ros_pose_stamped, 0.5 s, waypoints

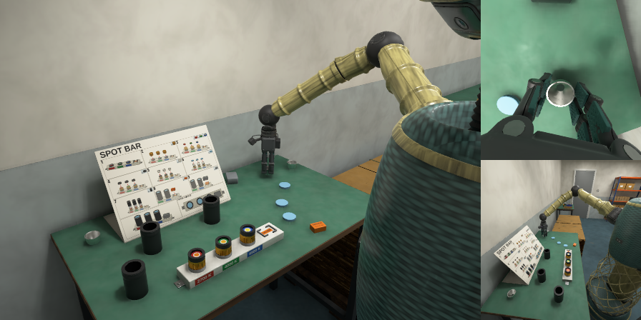R 714 -611 843, 0 -1 -100, 41 -91 1, 44. Base. Camera 111 634 1496, 47 -78 -41, -86 -51 0
pose: {position: {x: 0.7141, y: -0.6111, z: 0.8434}, orientation: {x: 0.977, y: 0.212, z: -0.001, w: 0.004}}
gripper: {position: 0.0438}
base: {forward: 0.0000, left: 0.0000, turn_left: 0.000}

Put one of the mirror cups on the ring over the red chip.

pose: {position: {x: 0.7010, y: -0.5225, z: 0.8958}, orientation: {x: 0.977, y: 0.215, z: 0.000, w: 0.002}}
gripper: {position: 0.0375}
base: {forward: 0.0000, left: 0.0000, turn_left: -0.001}
